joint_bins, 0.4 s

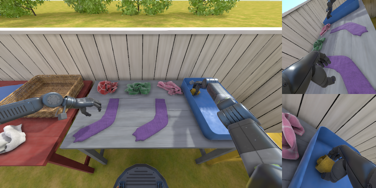R joints 66 31 -47 26 48 -38 6, 697 -476 813, 9 -7 -99, 96 -25 10, 58, tips 15 9 125, 21 82 126, 4 81 126, -13 83 123, -29 84 111. L joints 99 76 -117 107 113 -32 -41, 431 295 883, 6 -7 -100, -58 81 -9, 45, tips 15 -17 124, 21 -76 125, 4 -77 126, -12 -77 121, -28 -80 109. Torso joints 293. Base. Head 0 43. Camera 95 0 1386, 70 0 -71, 0 -100 0

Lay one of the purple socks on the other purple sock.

131 124 129 119 130 130 122 175 128 128 128 128 128 128 128 130 128 128 128 128 129 130 127 128 128 128 128 128 128 128 119 128 128 128 128 128 128 128 128 128 128 128 128 128 128 128 128 128 128 128 128 128
